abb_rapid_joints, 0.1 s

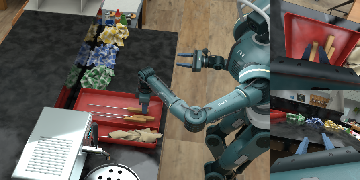R joints -34 -2 -9 139 -22 -17 170, 393 -189 33, 100 1 -2, 1 -91 42, 47. L joints 79 39 -75 86 81 -97 45, 523 213 31, 0 0 -100, 0 100 0, 26. Torso joints 418. Base. Camera 372 1545 1359, 11 -73 -67, -99 -16 1
T_ROB_R: MoveAbsJ [-34.3,-1.6,-8.9,139.2,-21.6,-16.7,169.7], vmax, fine, tool0;
T_ROB_R: g_MoveTo 47.1;
T_ROB_L: MoveAbsJ [79.4,39.5,-74.9,86.4,81.2,-97.4,45.5], vmax, fine, tool0;
T_ROB_L: g_MoveTo 26.3;
Set_torso [418.3];
Set_base [0.0,0.0,0.0];

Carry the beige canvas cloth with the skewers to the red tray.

T_ROB_R: MoveAbsJ [-34.3,-1.6,-8.9,139.2,-21.6,-16.8,169.7], vmax, fine, tool0;
T_ROB_L: MoveAbsJ [80.1,40.1,-74.3,87.4,82.0,-98.6,45.8], vmax, fine, tool0;
Set_torso [417.4];
Set_base [0.0,-0.1,0.0];
